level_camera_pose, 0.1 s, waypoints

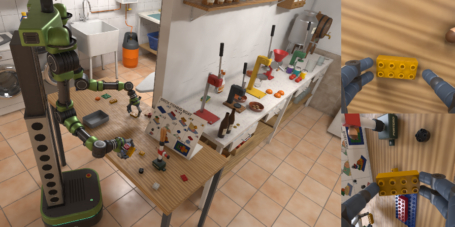R -123 1115 1132, 52 75 41, -47 65 -60, 57, tips 0 -37 145, 12 37 146, -12 37 146. L -154 1227 1682, 1 100 0, 83 -1 -56, 74, tips 0 46 145, 12 -45 147, -12 -45 146. Base. Camera 1259, 7 58 81, 99 -12 0
R469779533552575541453565440057t500500500i500500500m500500500 L462807670501600500583499444074t500500500i500500500m500500500 B500500500

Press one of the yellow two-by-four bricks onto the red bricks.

R469779533552575542454565440043t500533490i500469491m500469491 L461808670501600500583499444076t500501500i500499500m500499500
